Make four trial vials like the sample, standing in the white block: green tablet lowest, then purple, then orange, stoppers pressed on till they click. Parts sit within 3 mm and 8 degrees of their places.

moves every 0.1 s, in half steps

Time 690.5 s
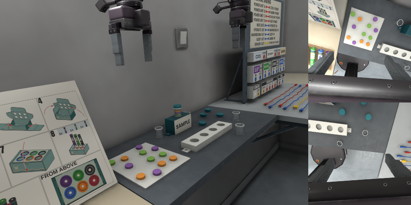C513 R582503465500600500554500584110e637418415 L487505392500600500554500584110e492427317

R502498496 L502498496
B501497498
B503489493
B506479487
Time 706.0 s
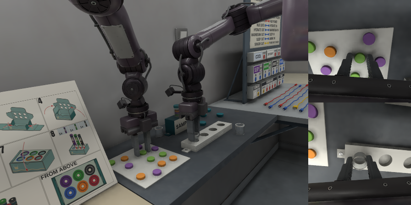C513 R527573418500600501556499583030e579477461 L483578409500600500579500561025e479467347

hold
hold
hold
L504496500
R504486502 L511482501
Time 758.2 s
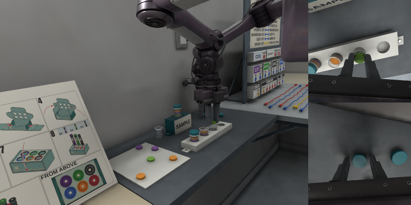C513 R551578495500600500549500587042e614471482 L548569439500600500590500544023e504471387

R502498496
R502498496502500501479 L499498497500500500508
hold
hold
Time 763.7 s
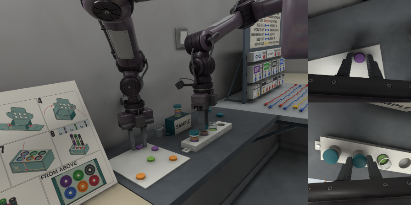C513 R538569428500600500549500587030e590471471 L479578419500600500590500544031e482469356

R502498501500500500500
hold
hold
R501500498
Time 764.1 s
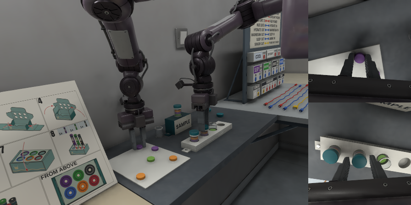C513 R538569429500600500549500587042e590471471 L479578419501600500590500544023e482469356

R501496498500500500503 L504496500
R503472499 L520482505
R509450504 L539468511
R530446524500502500500 L565464517
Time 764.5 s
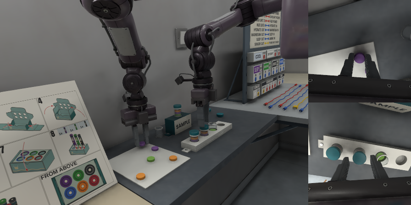C513 R538563429500600500549500587045e591468472 L483575421501600500590499544023e482468356

R557454546500506500500e558452536 L583466521e509488527
R571466560500506500500e575452538 L591468528e516488535
R573476563500506500500e585472536 L591472528
R575482564498506499500e594484531 L591476528500500500500
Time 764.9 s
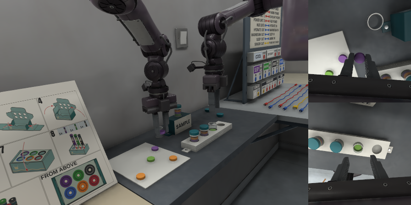C513 R552555441500600500553500585045e608460480 L502568426500600500590500544023e485465362

R573486563500504500500e598488524 L590478525
R573488563500504500500 L591480523
R573488563501506498500 L592482526
R573488563501506498500 L592484526e537500552
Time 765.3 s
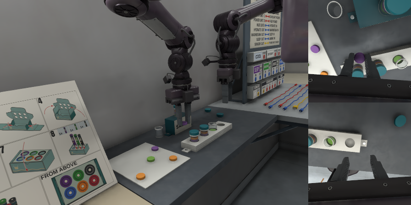C513 R569552456500600500556500583045e632458484 L523564432500600500590500544023e491466372

R573492563500504500500 L591490523e542500559
R573492563500504500500 L590496525
R572492561501506498500 L587504523
R556492548 L564516516
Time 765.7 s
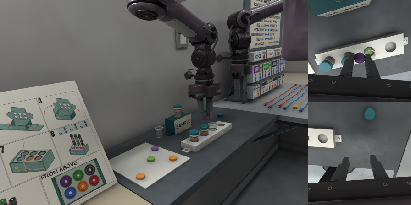C513 R585551470500600499559501581045e654459481 L543563438500600500590500544023e501467384

R538494532503502499500 L537524507
R517496515501502498500 L515516501
hold
R499498497
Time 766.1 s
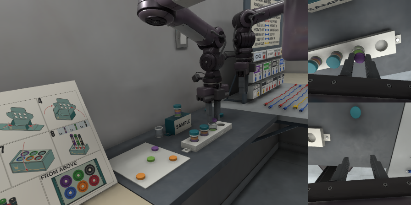C513 R591550475500600500560500580045e660460479 L548566439500600500590500544023e504470387

L499500497
hold
hold
hold
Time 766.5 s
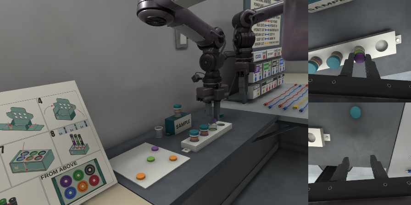C513 R591550475500600500560500580045e660460479 L548567439500600500590500544023e504470387

L498500495
hold
R500498496
hold
